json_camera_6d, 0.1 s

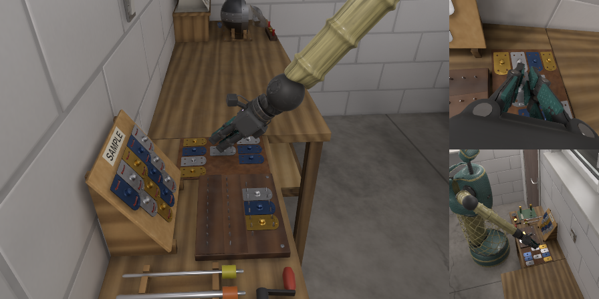R -11 -25 903, -65 46 60, 33 -54 77, 12. Base. Camera 571, -2 -82 -57
{"arm": {"position": [-0.011, -0.025, 0.903], "rotation": [-0.680, -0.706, -0.198, 0.332, -0.538, 0.775], "gripper": 0.012}, "base": [0.000, 0.000, 0.000]}

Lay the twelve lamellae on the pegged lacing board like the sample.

{"arm": {"position": [-0.004, -0.005, 0.855], "rotation": [-0.682, -0.704, -0.197, 0.333, -0.540, 0.773], "gripper": 0.000}, "base": [0.000, 0.000, 0.000]}
